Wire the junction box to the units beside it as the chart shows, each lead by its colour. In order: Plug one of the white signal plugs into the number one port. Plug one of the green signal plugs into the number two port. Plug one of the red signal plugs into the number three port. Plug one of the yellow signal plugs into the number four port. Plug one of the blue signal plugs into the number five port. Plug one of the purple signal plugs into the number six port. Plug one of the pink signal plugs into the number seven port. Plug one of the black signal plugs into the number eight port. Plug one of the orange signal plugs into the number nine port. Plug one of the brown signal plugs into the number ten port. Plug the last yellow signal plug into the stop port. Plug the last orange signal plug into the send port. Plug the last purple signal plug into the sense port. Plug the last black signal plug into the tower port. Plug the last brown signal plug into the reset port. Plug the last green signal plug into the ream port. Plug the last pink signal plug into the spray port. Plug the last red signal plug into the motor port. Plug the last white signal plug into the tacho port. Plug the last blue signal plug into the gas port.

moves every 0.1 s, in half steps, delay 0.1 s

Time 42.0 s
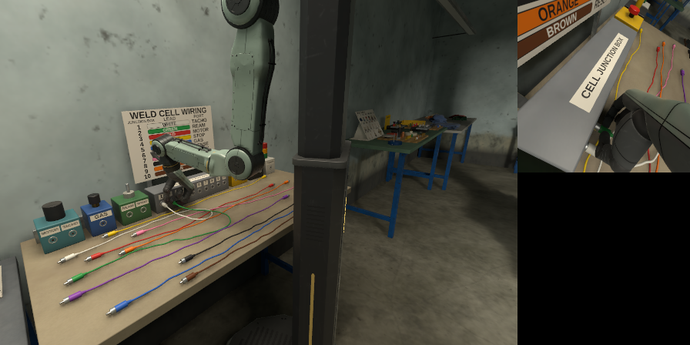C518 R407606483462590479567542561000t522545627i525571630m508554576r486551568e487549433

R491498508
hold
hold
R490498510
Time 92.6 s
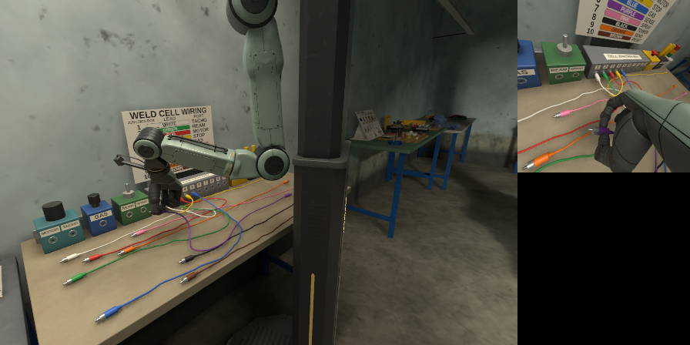C518 R418592435487596476516526595000t521542627i531567630m508554576r487552567e507549431

R535504584493534501500
R534506582493534501500
R532506581495532501500
R531508582495532501500
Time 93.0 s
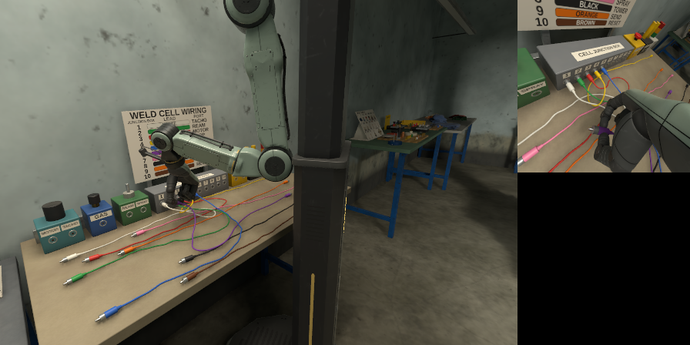C518 R425593453480594473540533586000t522542628i530567630m508554576r487552567e511548427

R531510582494534503500t506515493i498485491
R530514581494534503500
R529514583494534503500i499486492
R528518588494532503500i503487493
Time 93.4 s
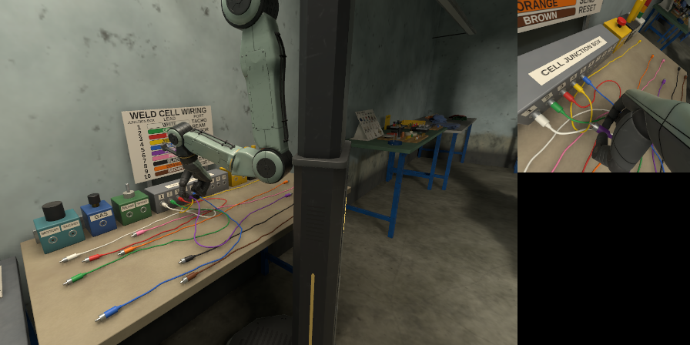C518 R431595471471592473558540571001t526541628i525568630m508554576r487552567e508548423

R528522592495532504500
R527528598496528502500i498485490
R525536606499522502500
R517538595499514502500i501486492
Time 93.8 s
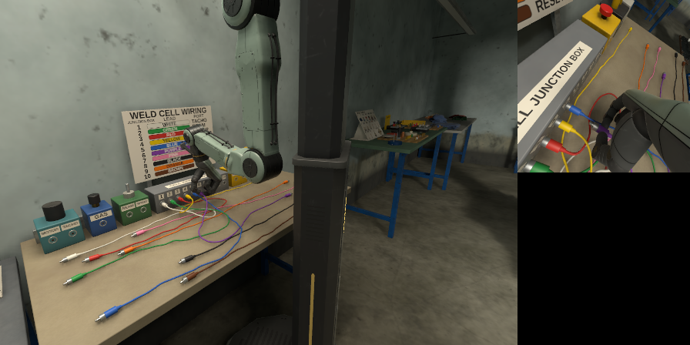C518 R437602495461589475571546553001t527541628i524568630m508554576r487552567e498549427

R504534569
R497522542
R497508517t501515493i500485491
hold
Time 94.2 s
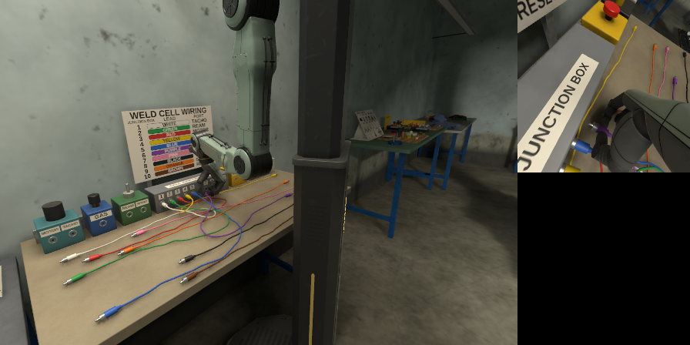C518 R437607505460588476572547551001t526541628i529568631m508554576r487552567e493549432

R502500501t501513494i500487492
R502500501503502499500t500509496i501492496m500500499
Rt499506498i501495497
hold
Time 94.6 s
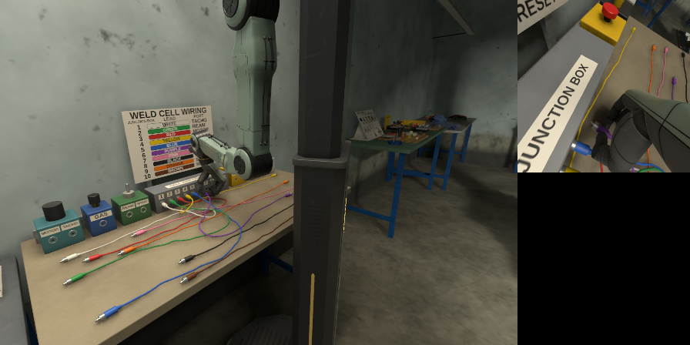C518 R437607505461589477573545551001t526541628i524569631m508554575r487552567e493549432

Ri501494497
R497500501
hold
R498500503
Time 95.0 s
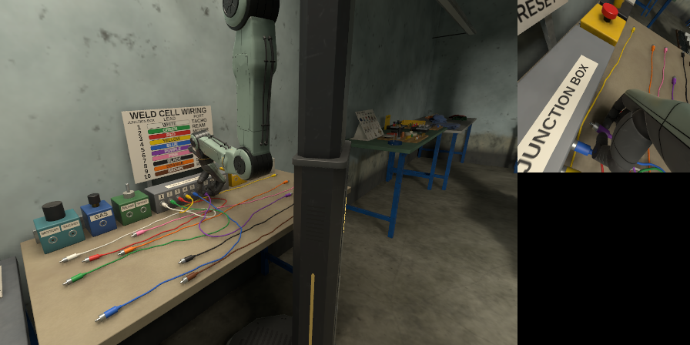C518 R437607505461589478573545551002t525541628i524569631m508554575r487552567e493549432

hold
hold
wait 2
R494498506505480507500
R490496510511466513500
